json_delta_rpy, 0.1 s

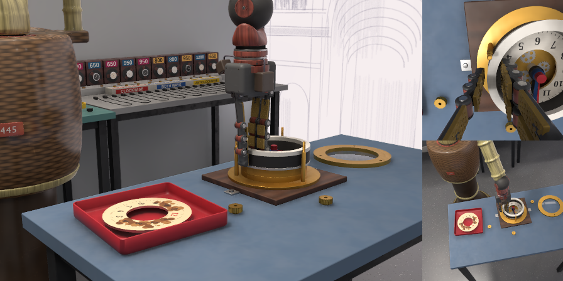R 471 423 68, 0 0 -100, -26 97 0, 24. Camera 1341 -67 334, -88 41 -23, 43 91 -1

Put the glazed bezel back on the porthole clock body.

{"arm": {"position": {"x": 0.4, "y": 0.3, "z": -0.2}, "grip": 0.20}}
